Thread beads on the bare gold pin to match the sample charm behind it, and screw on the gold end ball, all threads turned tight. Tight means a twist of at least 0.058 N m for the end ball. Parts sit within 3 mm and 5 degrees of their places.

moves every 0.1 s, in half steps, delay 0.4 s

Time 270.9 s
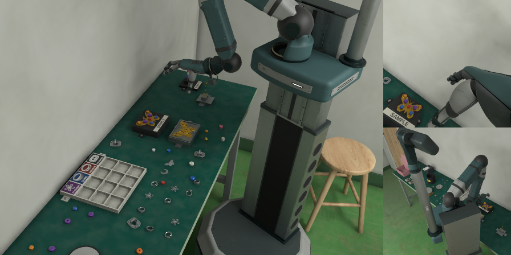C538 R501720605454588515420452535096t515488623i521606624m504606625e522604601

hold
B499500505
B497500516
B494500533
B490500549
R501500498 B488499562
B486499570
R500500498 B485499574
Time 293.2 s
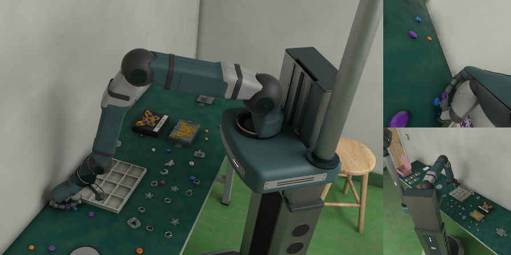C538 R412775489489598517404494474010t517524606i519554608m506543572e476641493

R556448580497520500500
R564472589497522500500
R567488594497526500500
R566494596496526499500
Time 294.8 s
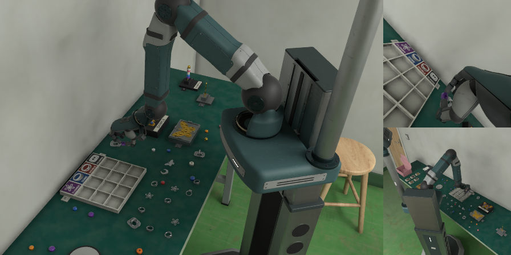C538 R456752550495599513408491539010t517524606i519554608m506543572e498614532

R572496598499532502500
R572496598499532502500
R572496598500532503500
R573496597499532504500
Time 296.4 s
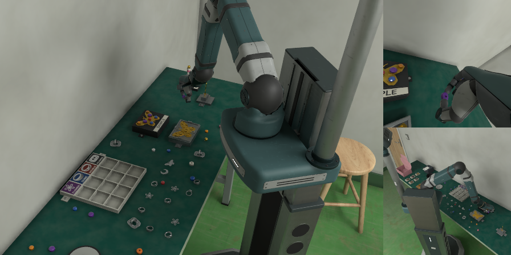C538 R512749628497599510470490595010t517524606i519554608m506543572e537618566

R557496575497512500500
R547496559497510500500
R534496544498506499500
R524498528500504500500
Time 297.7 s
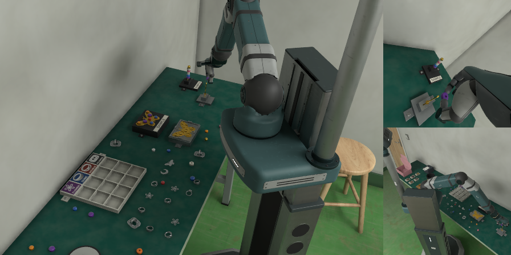C538 R535748659499600505488495599010t517524606i519554608m506543572e549628573

R492520506500498500500
R493518505
R496516502
R499512502
R500510500
R500508500
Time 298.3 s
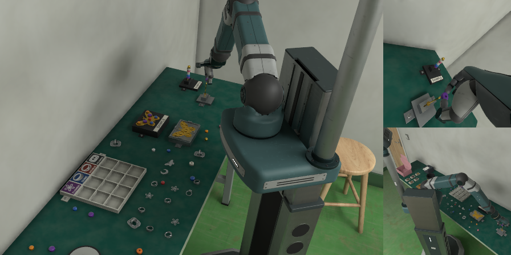C538 R534751660499600505487495599010t517524606i519554608m506543572e549631575

R500504500
hold
hold
hold
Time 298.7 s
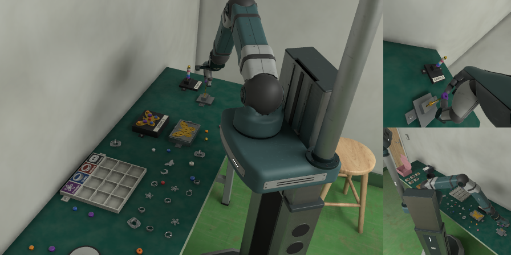C538 R534753660499600505487495599010t517524606i519554608m506543572e548633575

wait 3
R500510500
R500520500
R500534500
R499542502
R497544500
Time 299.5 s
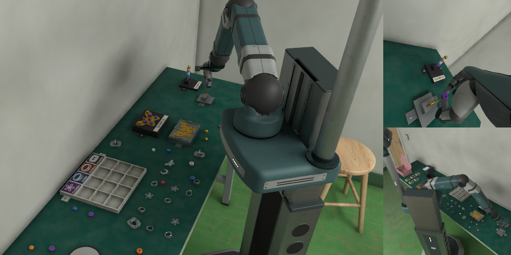C538 R534754660499600505487495599010t517524606i519554608m506543572e548634576

R498542499
R498532499
R500520500
R500508500
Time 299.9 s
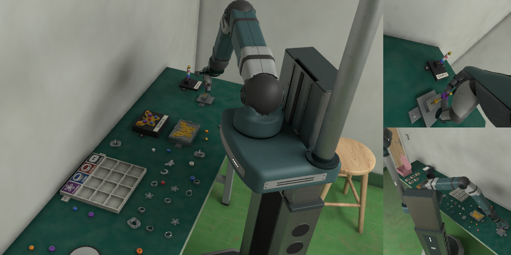C538 R534762661499600505487495599010t517524606i519554608m506543572e548640578

R500502500
hold
hold
hold
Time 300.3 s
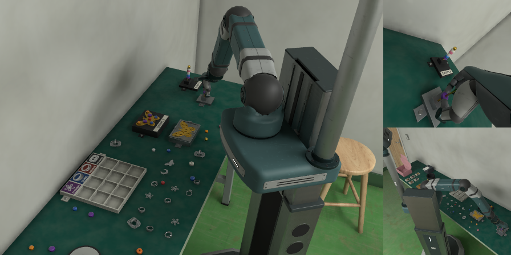C538 R533767661499600505487495599010t517524606i519554608m506543572e548644579

hold
Rt500498500i500502500
Rt499495500i499505500
Rt498492503i498517500m500500501
Rt499493501i498517499m500500502
Rt500499500
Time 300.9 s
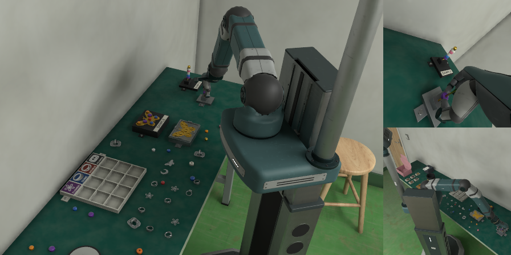C538 R533767661499600505487495599010t517524606i519554608m506543572e548644579

Rt501504499i499505500
R500490500t501505499m500500501
R500474500
R500446500
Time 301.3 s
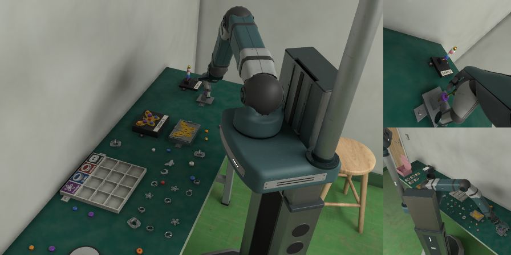C538 R533767661499600505487495599025t515516608i517570607m506543573e548644579

R501418498
R488414480500498500500
R468436448500494500500
R451466418500488500500
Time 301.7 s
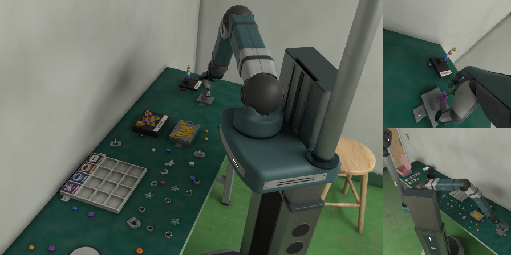C538 R533763661499600505487495599022t516521607i516573608m506543574e548640577

R442488403498486499500
R440500399498484499500
R437504397500484500500
R435506397499484502500
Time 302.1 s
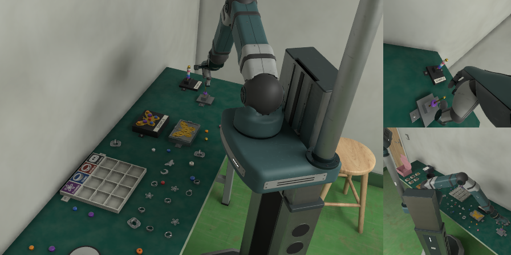C538 R529748654499600506484494599022t516521606i516573608m506543574e546625571

R435504397499482502500
R436504398497482500500
R437504397498480499500
R436506395500478500500
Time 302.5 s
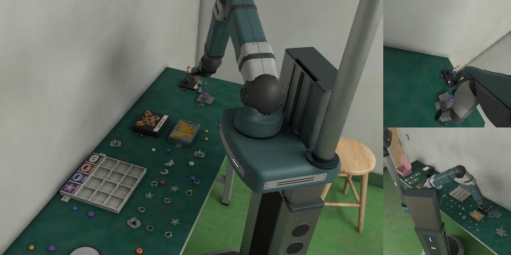C538 R518748633499600506474494596022t516521606i516573608m506543574e539617566

R434504394500478500500
R433504396499476502500
R435504397497476500500
R436504395498474499500
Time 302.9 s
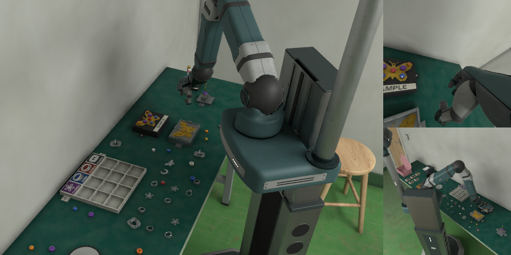C538 R506749612498600505461494592022t516521606i516573608m506543574e530613560

R436504395500472500500
R434504394499472502500
R434504394499472502500
R434504394499470502500
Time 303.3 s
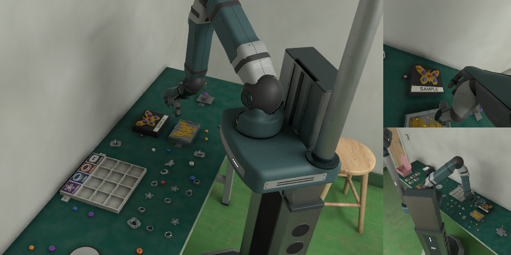C538 R493750591497600505446495584022t516521606i516573608m506543574e520612553

R434504394500468500500
R436504393498468499500
R436504393499468502500
R436504393499468502500
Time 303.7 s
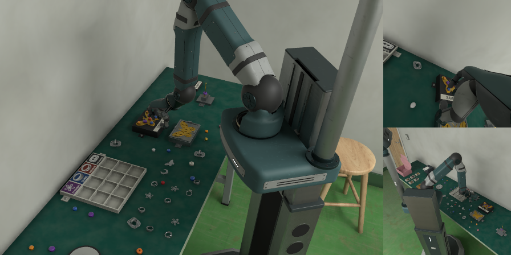C538 R481750570496600504430494571022t516521606i516573608m506543574e509612544

R436504393500468500500
R436502393500468500500
R436502393499468502500
R436504393499468502500
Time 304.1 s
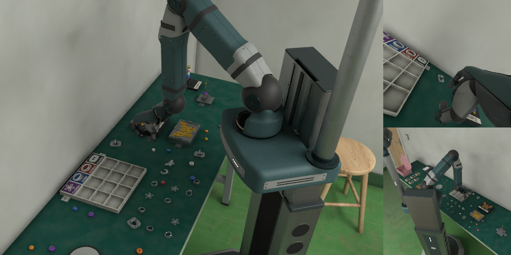C538 R468751549495600503416494554022t516521606i516573608m506543574e499612532

R436504393498470499500
R436504393498470499500
R437502391499472502500
R438502392499472502500
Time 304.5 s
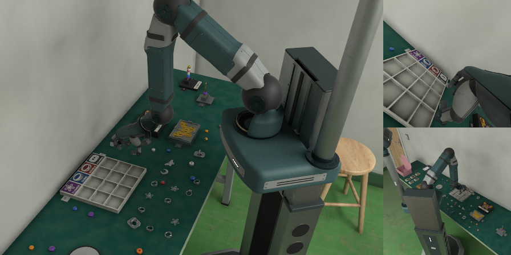C538 R456752528495600502406494533022t516521606i516573608m506543574e492613517

R438502392499474502500
R438504392500476500500
R438504392500476500500
R438502392500478500500
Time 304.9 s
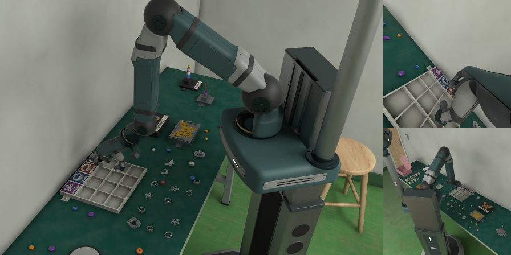C538 R443753507495600501401495513022t516521606i516573608m506543574e488615503

R440502394499480502500
R440504394499480502500
R440504394500480500500
R440502394500482500500
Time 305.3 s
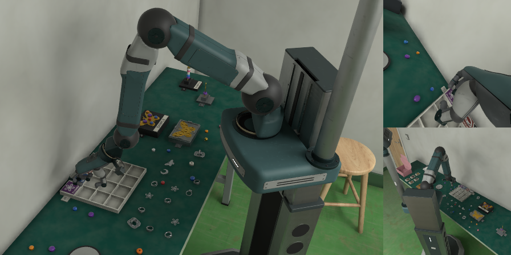C538 R430753486495600500400495495022t516521606i516573608m506543574e485618491

R440502394499484502500
R441504395499484502500
R440508396499484502500
R442518401499486502500
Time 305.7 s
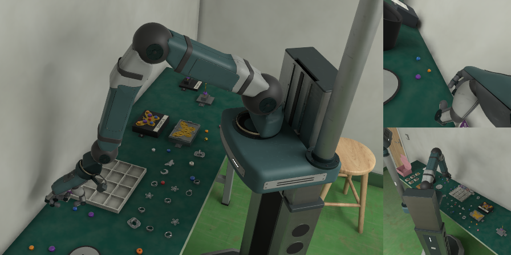C538 R418754465495600500402495481022t516521606i516573608m506543574e484624480

R448536408499488502500
R459554427499492502500
R474564453499494502500
R488560477
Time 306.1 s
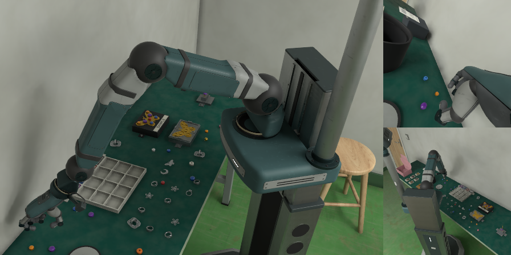C538 R405756444495600499405495470022t516521606i516573608m506543574e482634471

R496546492
R498528499
R500512500500500500500
hold
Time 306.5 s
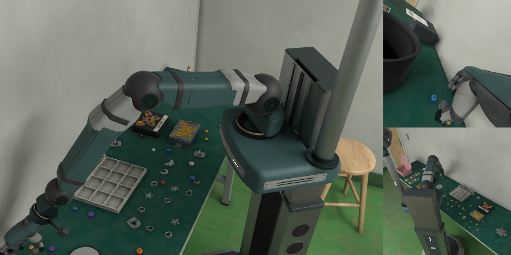C538 R398766430495600498407495464022t516521606i516573608m506543574e480650465

hold
hold
hold
hold
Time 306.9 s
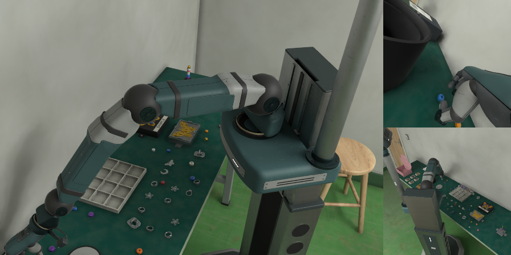C538 R398771430495600498407495464022t516521606i516573608m506543574e479653465

hold
R502510501t501503500i501495500
R502520501
R500524500t501504500i501495500
R497520500t500503500i500495500
R500516500t500503500i500495500
R502510501i500495500
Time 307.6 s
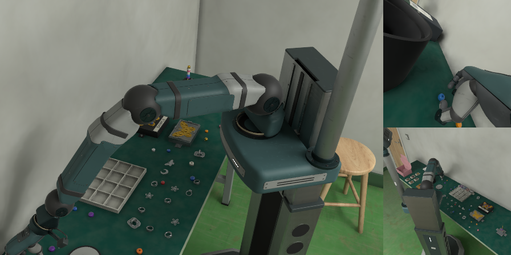C538 R398773430495600498407495464018t517523606i517569608m506543574e479655465

R500504500t500503500i500495500
Rt501503500i501495500
Rt501504500i501495500
Rt500504500i500495500
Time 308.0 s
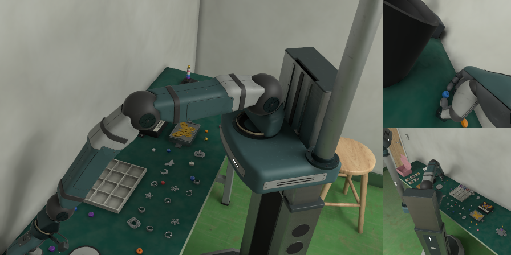C538 R398777430495600498407495464012t517526607i518564608m506543574e479658465

Ri500497500
Rt500500499i500499498m500500499
Rm500500498
Rm500500497
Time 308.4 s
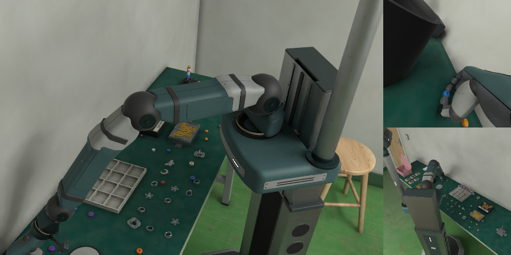C538 R398777430495600498407495464006t518530607i518559609m506543574e479659465

Ri500499500
hold
R500498500
R500484500
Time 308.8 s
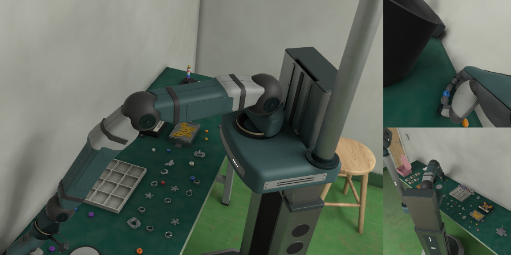C538 R398777430495600498407495464006t518530606i518558607m506543572e479659465

R500462503
R505432509500502500500
R513412521
R526410544500506500500
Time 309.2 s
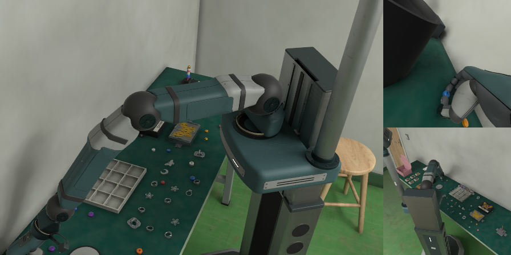C538 R398776430495600498407495464006t518530606i518559608m506543571e479658465

R541424567500508500500
R553452587501512498500
R559476598501514498500
R560492604501516498500
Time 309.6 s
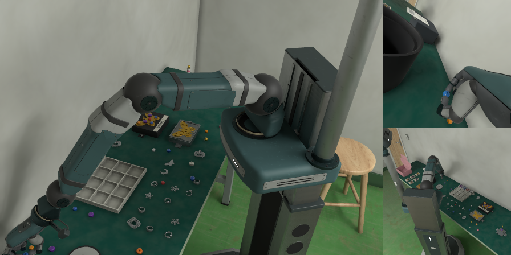C538 R400760435494600498406494466006t518530606i518559608m506543571e481641468

R560496604501516498500
R560498604501516498500
R561498605500518500500
R560498606500520500500
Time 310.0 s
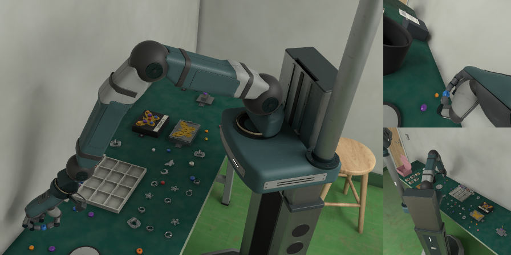C538 R412753453494600498403494475006t518530606i518559608m506543571e484626476

R560498606501520498500
R560498606501522498500
R560498606501522498500
R560496606501524498500
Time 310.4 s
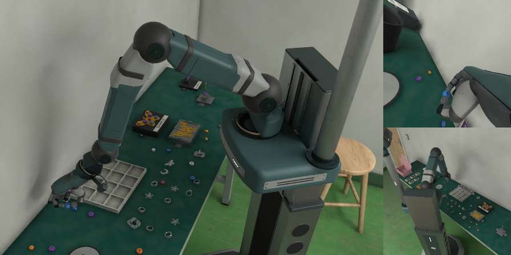C538 R424753474494600499401494487006t518530606i518559608m506543571e485619486

R560496606500524500500
R562498608500526500500
R562498608501528498500
R562498608501528498500
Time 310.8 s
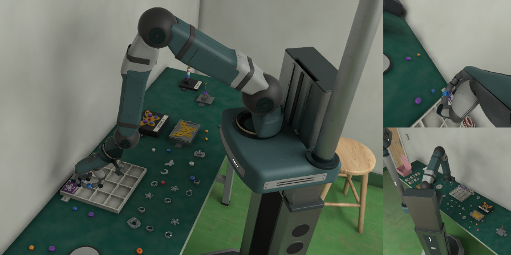C538 R437752495494600500400494503006t518530606i518559608m506543571e487615497

R562498608501530498500
R562498608500530500500
R562496608500532500500
R562496608500532500500
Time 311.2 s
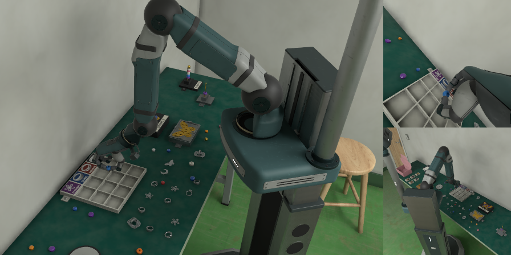C538 R449751516495600501403495522006t518530606i518559608m506543571e490613511

R564496607501532498500
R564498607501532498500
R563498609501532498500
R563498606503532500500
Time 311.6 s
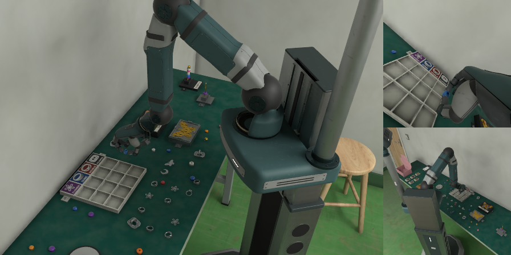C538 R461751537495600502410495543006t518530606i518559608m506543571e496612525

R564496607502532501500
R564496607500532500500
R563496609501530498500
R564498607501530498500i501498499m500500499
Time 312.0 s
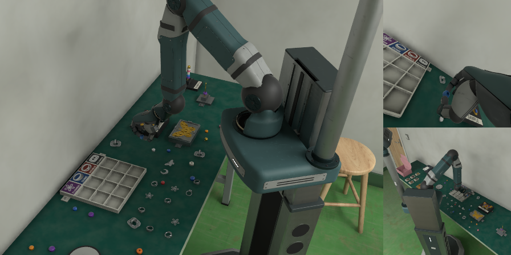C538 R474750558496600503422495562006t518530606i518559608m506543571e504611538

R566498606501528498500
R566496606501528498500
R566496606500526500500
R566496606500526500500
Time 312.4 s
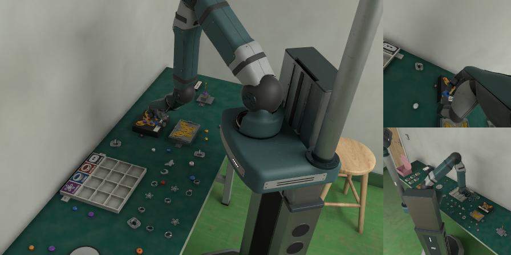C538 R486750579496600504437495578006t518530606i518558608m506543571e515611549

R566496606501524498500
R564496605501522498500
R565496603501522498500
R565498603502520501500
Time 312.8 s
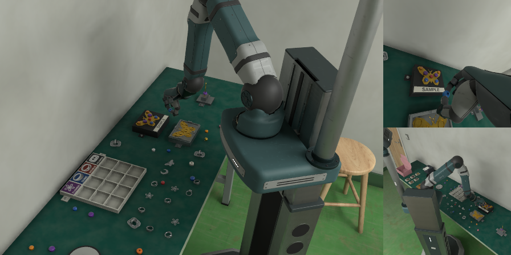C538 R498749600497600504454495588006t518530606i519558608m506543570e526612557

R565496603503520500500
R565496603501518498500
R564496602500516500500
R562496600500516500500
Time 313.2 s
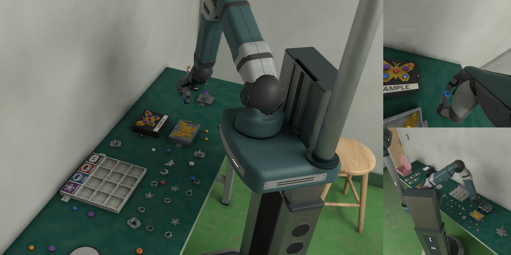C538 R511749622498600505468495594006t518530606i519558608m506543570e535615563

R561496596500514500500
R554498583503512500500
R545498568503510500500
R532498547
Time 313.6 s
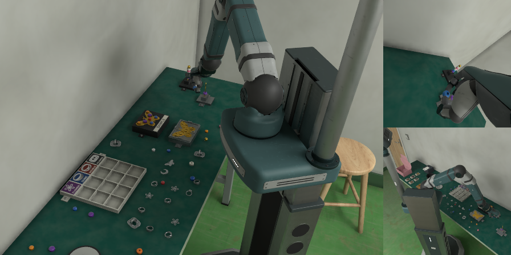C538 R523748643499600504479495598006t518530606i519558608m506543570e543621569

R520498532500504500500
R512498517
hold
hold
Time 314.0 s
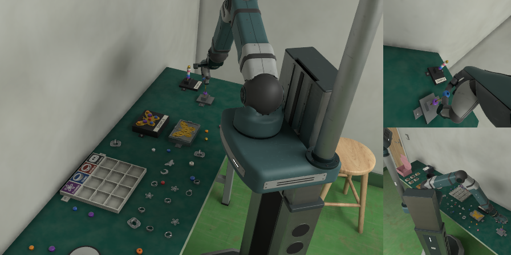C538 R532748657499600505486495599006t518530606i519558608m506543570e548627573

hold
hold
hold
hold
R498508499
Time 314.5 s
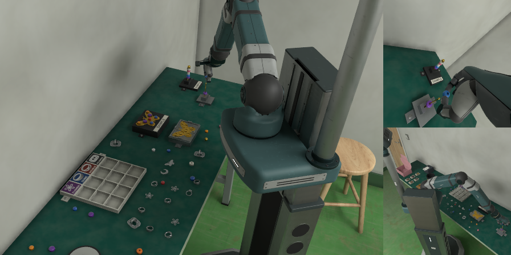C538 R534747659499600505487495599006t518530606i519558608m506543570e549628573

R500518500
R500522500
R500520500
R501516498
R501512498
R500508500
